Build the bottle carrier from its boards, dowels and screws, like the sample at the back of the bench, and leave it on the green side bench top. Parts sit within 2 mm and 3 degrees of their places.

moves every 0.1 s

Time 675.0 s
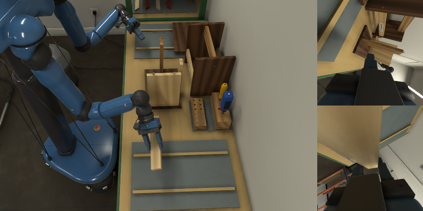C553 R501777398529574439592462498045e415775444 L480783583560535428522406474000e392779566

R526461544507498483500
R523461545508498482500
R520461546508497482500
R517461547509497483500
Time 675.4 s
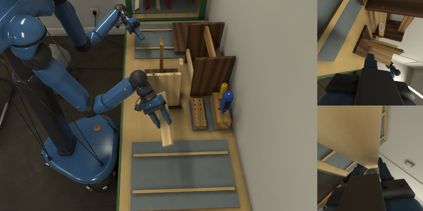C553 R510760419550570449579439495045e421773448 L480783583560535428522406474000e392779566

R515461549509497483500
R512461550510496482500
R509462551511495482500
R506463551512495483500
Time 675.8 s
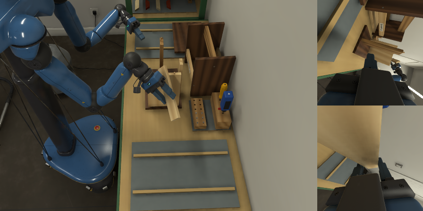C553 R515745438568562461563423489045e425771454 L480783583560535428522406474000e392779566

R502463552513496483500
R499464553514495483500
R496465554516495483500
R492467555518495484500
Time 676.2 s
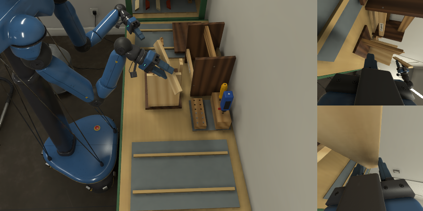C553 R515728464586547480541413472045e426769462 L480783583560535428522406474000e392779566

R488470555520495485500
R485475556523495487500
R482482556526495489500
R480493553528496492500
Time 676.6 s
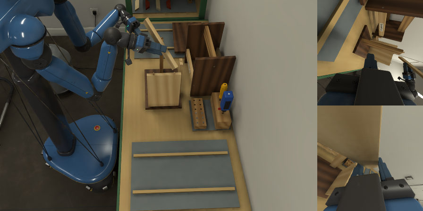C553 R508718489594533501528422444045e422770470 L480783583560535428522406474000e392779566

R480505550529497497500
R481521543529499502500
R483535535528502507500
R485547525525504511500
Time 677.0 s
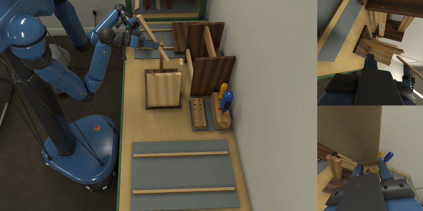C553 R500729507593534514530454416045e411774470 L480783583560535428522406474000e392779566

R486556516522506514500
R487561507518508516500
R487562500515510517500
R486562494512512516500
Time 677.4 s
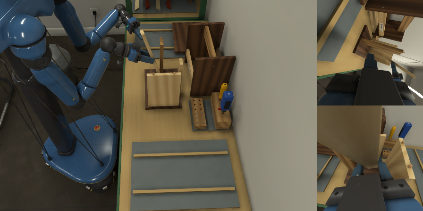C553 R495753510586549514526481405045e400778462 L480783583560535428522406474000e392779566

R485560489509512516500
R485557486507512515500
R486553485506512513500
R488543488504509510500
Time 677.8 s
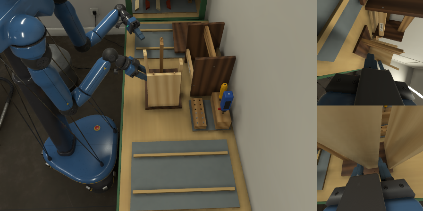C553 R488778504575566506510497401045e392779455 L480783583560535428522406474000e392779566

R491532491503506507500
R495519495501504504500
R498510498
R500503500
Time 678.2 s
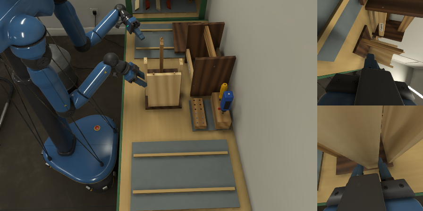C553 R486788502570571503504500400045e390780452 L480783583560535428522406474000e392779566

hold
hold
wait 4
R499501500501500500500
R499502500
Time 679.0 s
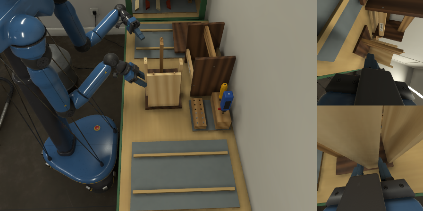C553 R486788502570571503504500400045e389780452 L480783583560535428522406474000e392779566

R499504500
R499505500
R499505500
R499504500
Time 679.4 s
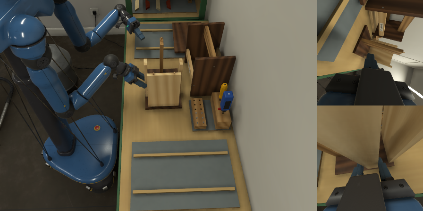C553 R486791502570571503504501400045e389780452 L480783583560535428522406474000e392779566

R499503500
hold
R500500500
hold
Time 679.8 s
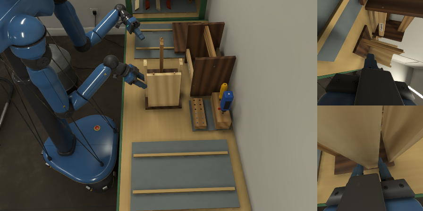C553 R486791502570571503504501400045e388780451 L480783583560535428522406474000e392779566

hold
R500501500500499500515
hold
hold
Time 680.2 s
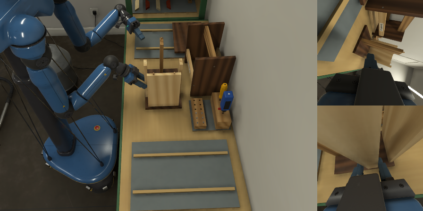C553 R486791502571571504505501400045e388780451 L480783583560535428522406474000e392779566

hold
hold
hold
R499499500
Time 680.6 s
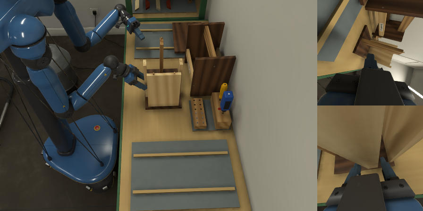C553 R486792502570571504505501400060e388780451 L480783583560535428522406474000e392779566

R496498500
R492498499
R487497499
R482497500501500500500
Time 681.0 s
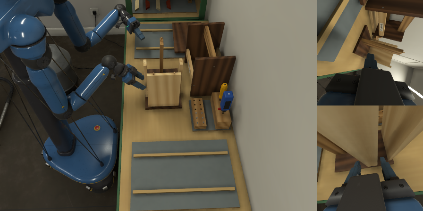C553 R482791502570571504505501400060e386780449 L480783583560535428522406474000e392779566

R477496504501499502500
R474496512502496504460
R472495524505491506460
R473492536508486508460
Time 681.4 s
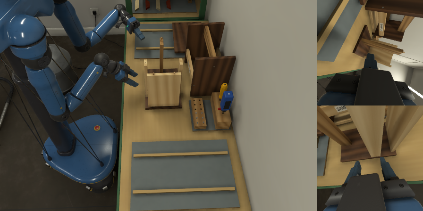C553 R471789507566574512512505401053e384780447 L480783583560535428522406474000e392779566

R476485545510481509460
R480476549512478508462
R489465546513477505500
R499456537513478501500
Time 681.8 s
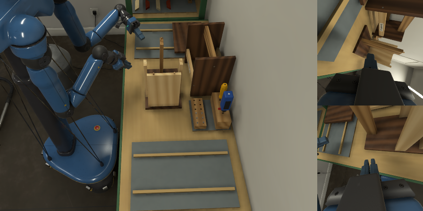C553 R463781525552577538535521409007e389780453 L480783583560535428522406474000e392779566

R511449525512482495500
R521447513510486491500
R529448501508490489500
R534450492507493487500
